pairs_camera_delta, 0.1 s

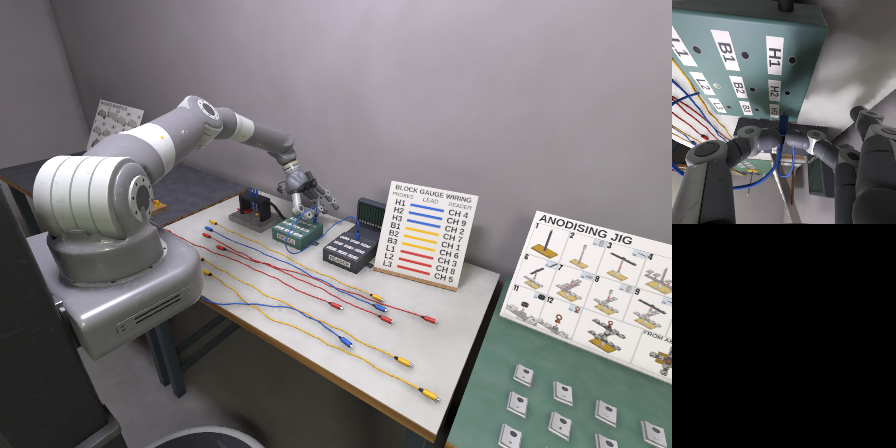R -75 -29 1244, 43 89 14, 52 -37 77, 5, tips 0 -17 158, 30 95 176, 0 12 161, -30 94 177. Camera 667, 4 -87 -49

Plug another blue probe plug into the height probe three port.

position x=-1 y=+1 z=+1 rotation rx=+1.5 ry=-1.2 rz=+2.3 grip=-5 thumb thumb_x=+0 thumb_y=+13 thumb_z=-9 index index_x=+0 index_y=-1 index_z=+0 middle middle_x=+0 middle_y=-21 middle_z=-14 ring ring_x=+0 ring_y=+0 ring_z=+0
